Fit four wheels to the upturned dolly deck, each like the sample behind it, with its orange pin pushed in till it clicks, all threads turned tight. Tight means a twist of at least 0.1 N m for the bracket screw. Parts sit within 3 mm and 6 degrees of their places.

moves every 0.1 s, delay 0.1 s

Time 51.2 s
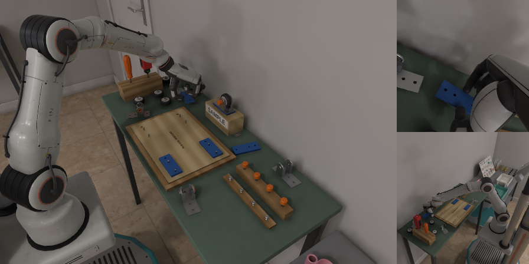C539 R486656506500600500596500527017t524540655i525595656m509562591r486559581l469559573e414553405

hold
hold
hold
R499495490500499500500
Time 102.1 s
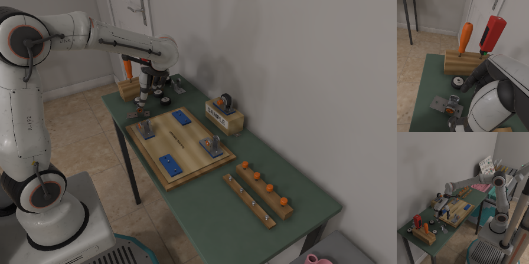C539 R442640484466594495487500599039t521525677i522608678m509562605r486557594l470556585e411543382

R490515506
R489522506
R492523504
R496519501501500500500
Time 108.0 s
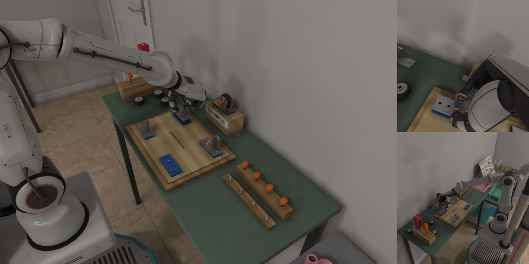C539 R483643469479593529586503551024t520534677i522595678m509564588r485561579l469560572e400540368

R500504499
R500504499t501513497m500500501
R499504499
R499504499
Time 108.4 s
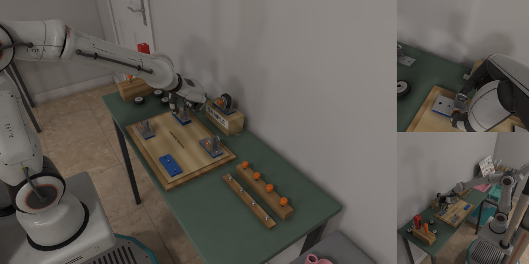C539 R483645469479593529586504551024t521534677i522595678m509564588r485561579l469560572e401540369

R500504499t501516497i502486497
R500502499
Rt501514497i501488497
Rt502517496i502485496
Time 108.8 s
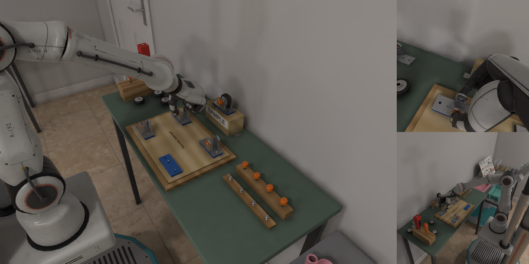C539 R483646469479593529586503551023t521534677i522595678m509564589r485561579l469560572e402540369

Rt501519496i502483496
Rt501516497i502486497
Rt500505499i500495499
R500499500t500499500i500501500l500500501
Rt500499500i500501500l500500501
R500497499t500498500i500502500l501500500
R500493499t500498500i500502500l501500500
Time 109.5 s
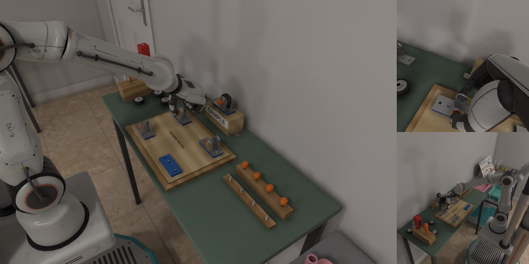C539 R483646469479593529586503551027t521532677i521596678m509564589r485561579l468560572e402540369

R500488499t500495500i500507500m500499502r500499502l501499501
R500483500t500491500i500511500m500499508l500500504
R499480502t501493500m500497510r501497508l501499505
R498482512t501498500m500498510r500498506l502497508
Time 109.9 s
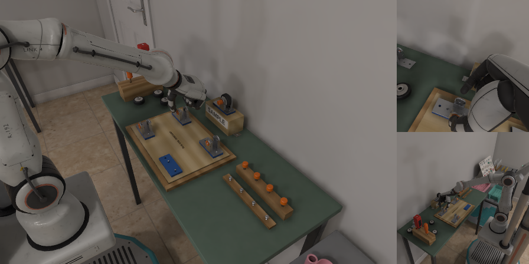C539 R483640470479593530586503551038t520525677i521606678m509562594r485560581l468559575e400540368

R497485523m500500508r501496506
R495490535r500498505l500499503
R494494543500500499500m500501503l500500503
R493497548500500498500r500500503
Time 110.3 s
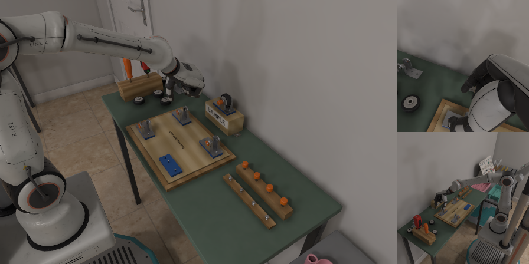C539 R481635482479593529586504551039t521525677i521608678m509562604r486556590l469556582e402540370

R492499549r500501502
R492500550501500499500r500501502l501499501
R493501549501500498500r500501502
R493501549
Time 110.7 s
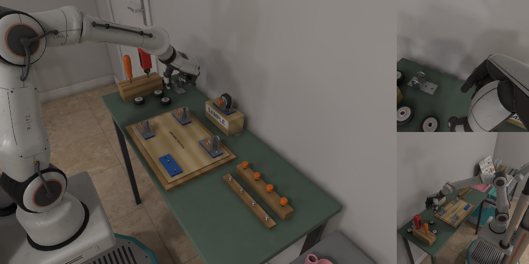C539 R477635504481594528586502551039t521525677i521608678m509562605r486557593l470556584e408543382

R493502548501500499500
R493502545
R494502541502500499500
R496501531502500498500
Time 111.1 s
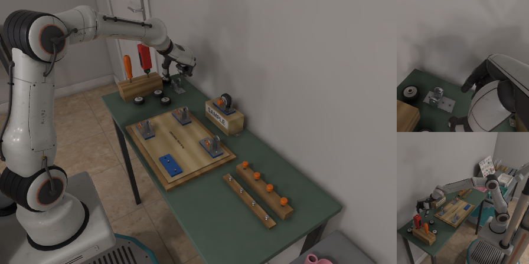C539 R474636525482594528586502551039t521525677i521608678m509562605r486557594l470555584e413548396

R497501521
R498499510
R499498502501500500500
hold
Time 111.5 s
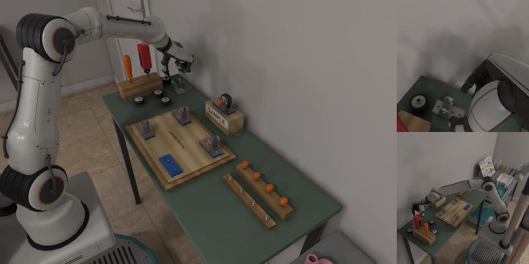C539 R472637533483594529586500551039t521525677i521608678m509562605r486557594l470555584e414552403

hold
R499505504
R498512509
R496520514500499500500
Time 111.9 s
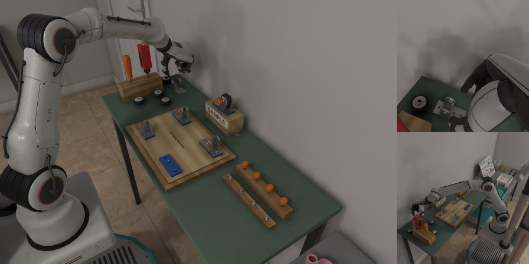C539 R472638535483594529586500551039t521525677i521608678m509562605r486557594l470555584e414552404

R496523516501499500500
R497524511
R498520504
R499513500
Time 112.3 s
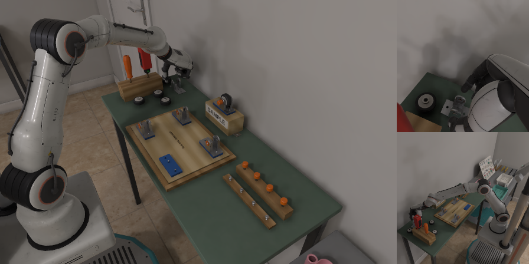C539 R471649541482594529585500552039t521525677i521608678m509562605r486557594l470555584e416557411

R500508499
R500504498
hold
hold
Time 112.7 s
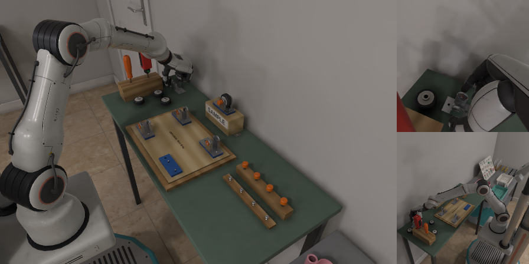C539 R471653541482594529585500552039t521525677i521608678m509562605r486557594l470555584e417558412

hold
hold
hold
R499498499
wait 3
Rt500506500i500494500
hold
Rt500505500i500494500
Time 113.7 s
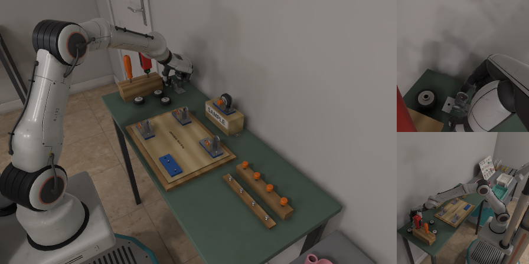C539 R470652541482594529585500552034t522528677i521605678m509562605r486557594l470555584e417558412

Rt500505500i500494500
Ri500494500
Rt500504500i500494500
Rt500504500i500493500
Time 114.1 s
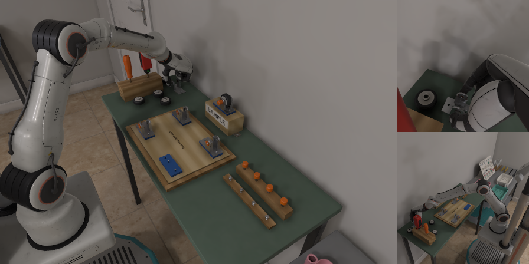C539 R470652541482594529585500552025t521533677i522599679m509562605r486557594l470555584e417558412

Rt500503499i500495499
Rt501513497i502486496m500500497r500501497l500501498
R500499499t502523494i503478493m500499495r500500496l501500496
R500497499t502526493i503477493r500500496l501501496
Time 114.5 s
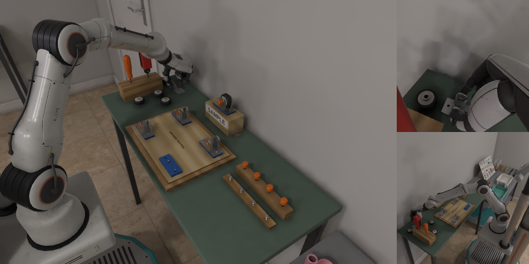C539 R470652541482594529585500552022t521534676i522595678m509562603r486557592l470556583e417558412

R500494499i503477493m500500495r500500496l501501496
R499489499m500500495r500500496l501501496
R499484499m500500496r500501496
R500482499m500500496r500501496l500501497
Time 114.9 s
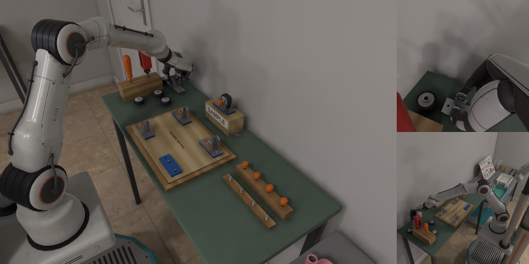C539 R470650541482594529585500552021t521535676i522594678m510561597r486557587l470557578e416557411

R500483499m500500496r499501496l500501497
R500488499m500500496r499501496l500501497
R500494499m500501497l500501497
Rm500501498r500502498
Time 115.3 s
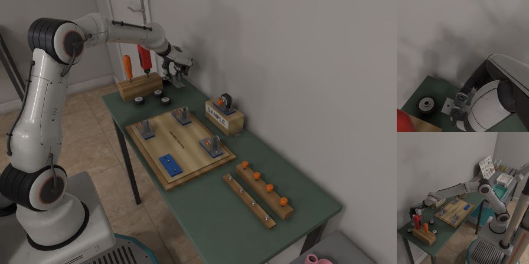C539 R470644541482594529585500552021t521535676i522594678m510562592r486558582l470558574e416556410

Rm500502498r500502498l500501499
hold
R499497494501501500500r499502499
R499493487501504500500
R499488477500510500500
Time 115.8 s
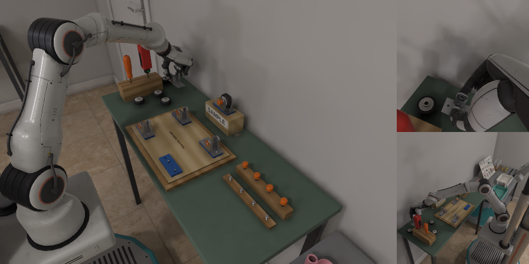C539 R470644540482594530586500552022t521535676i522594678m510564589r486560580l469559572e415555409

R499484467499516500500
R498482461499519499500
R498481458499522499500
R498483457499524500500
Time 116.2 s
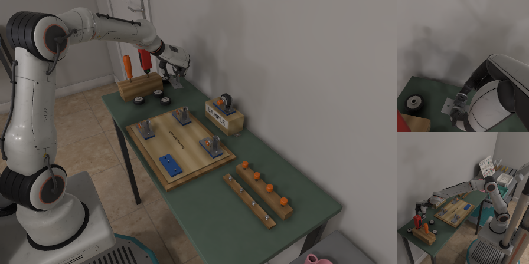C539 R471638527489594533595500532022t521535676i522594678m510564589r485561580l469559572e410549399

R498484458499525500500
R498486459499526500500
R497487460498526500500
R497489460498526500500
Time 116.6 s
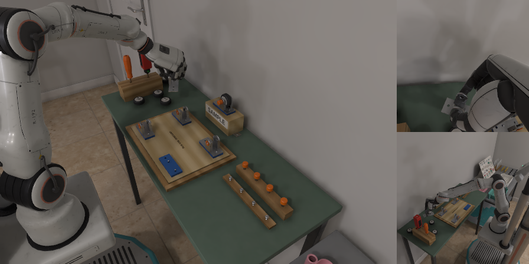C539 R471631509502593536600500495022t521535676i522594678m510564589r485561580l469559572e404544389

R498489462498526500500
R498491462498527500500
R498493464498527500500
R498494464498526500500
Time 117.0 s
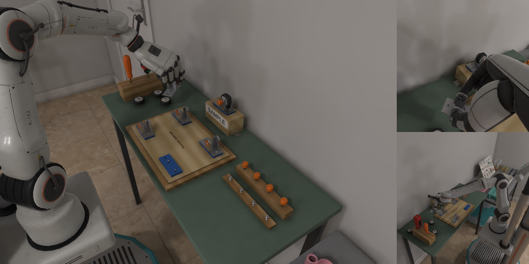C539 R472627492516593532590500456022t521535676i522594678m510564589r485561580l469559572e401543386

R498494464499526501500
R498495465499527501500
R498496465498528501500
R499498465498527500500
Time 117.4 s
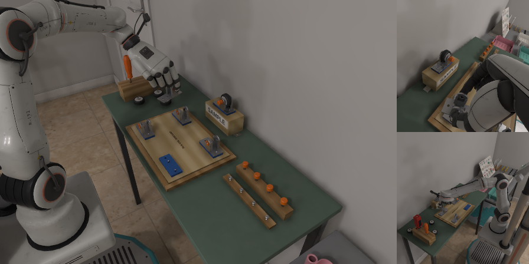C539 R472624476526593524566500425022t521535676i522594678m510564589r485561580l469559572e401543386

R500498465499527500500
R499498464499527501500
R499499465499527501500
R500499464499528501500
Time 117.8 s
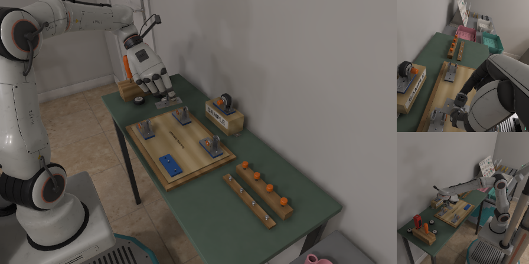C539 R473623460533594511531500405022t521535676i522594678m510564589r485561580l469559572e403543388

R500499464498528501500
R500500463498527501500
R500500463499527500500
R500500462499527500500
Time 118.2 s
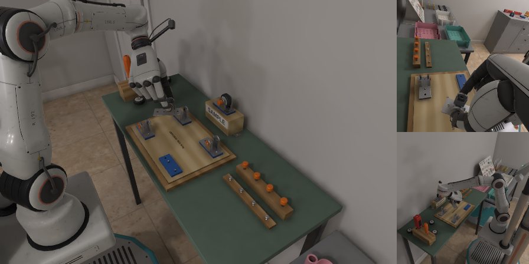C539 R473623444534594496490500400022t521535676i522594678m510564589r485561580l469559572e406544388

R500500461499527501500
R501502460500526501500
R501504458500526501500
R501508459499525501500
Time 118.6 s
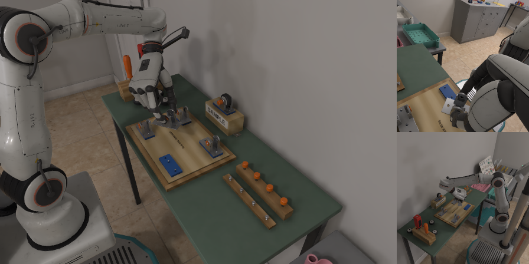C539 R474624426530594484452500412022t521535676i522594678m510564589r485561580l469559572e410544385

R501512458499525501500
R501519463499523500500
R501528471499521500500
R500530482500516501500
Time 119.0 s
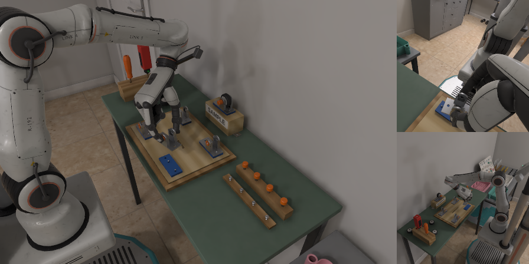C539 R475629409522594474424500436022t521535676i522594678m510564589r485561580l469559572e413543381

R500526491500511500500
R499516497500506500500
R499507499
hold
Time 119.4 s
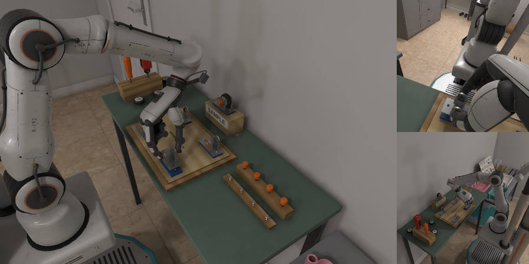C539 R475641403516594469413499451022t521535676i522594678m510564589r485561580l469559572e418545382

hold
R500498500
R501499500501499500500
R502501499502499499500
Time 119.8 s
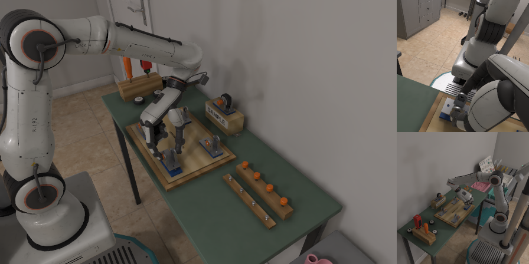C539 R475641404516594469413499451022t521535676i522594678m510564589r485561580l469559572e418545382

R502503499502500499500
R501504499
R500504499
R499504499
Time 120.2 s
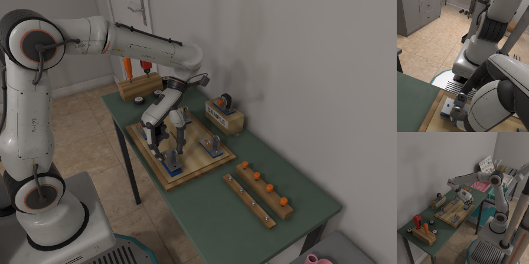C539 R475643404517594471413500451022t521535676i522594678m510564589r485561580l469559572e418545382

R499504499
R500504499
R500503499
R499504499
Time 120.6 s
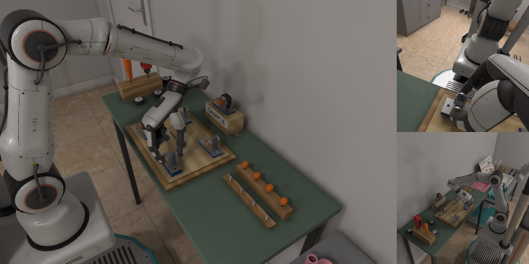C539 R476645404517594471413500450022t521535676i522594678m510564589r485561580l469559572e419545383

hold
R500501500501500500500
hold
R500499499
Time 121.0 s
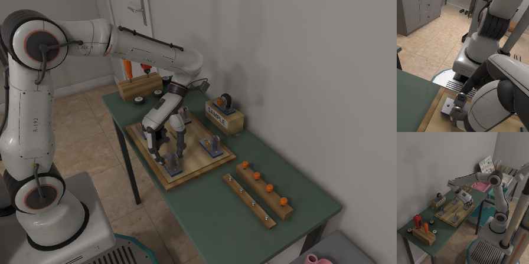C539 R475646404516595472413500450022t521536676i522595678m510564589r485561580l469559572e419545383

hold
Rt501513497i502488497
Rt501500500i500499500
R500498499t500499500i500501500
R500497499t500498500i500501500
R500494500t500498500i500501500
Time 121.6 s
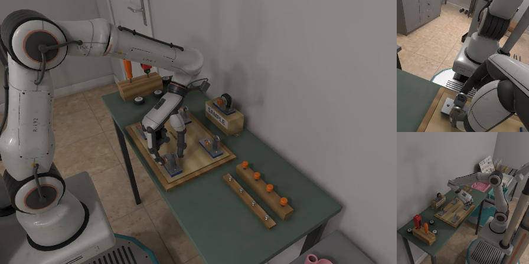C539 R476646404516595472413501450025t521534676i521597678m510564589r485561580l469559572e419545383

R499489500t500498500i500502500
R499486499t500493500i500508500m500499506r500497504l501497503
R499485499t500495500i500508500m499499508r501496505l501497505
R500489499i500505500m499500508r500498509l501498508
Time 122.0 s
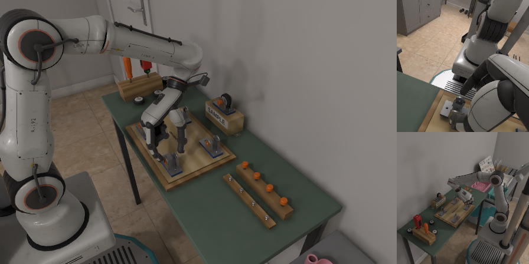C539 R475641404517595472413501450033t521529676i521603678m510563593r486559582l469557574e417545382

Rm500500508r500499507l501499506
R500499499m500499507r500500503l501498504
Rm500500503r500500503l500500502
Rm500500503r500500503l500500503
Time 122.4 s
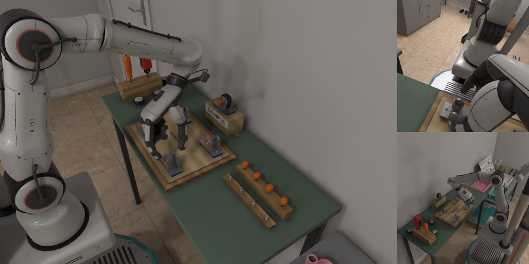C539 R475639404517595472413501450035t521527676i521606678m509562603r486557590l470555582e417544381

hold
Rr500500502
hold
R500500499
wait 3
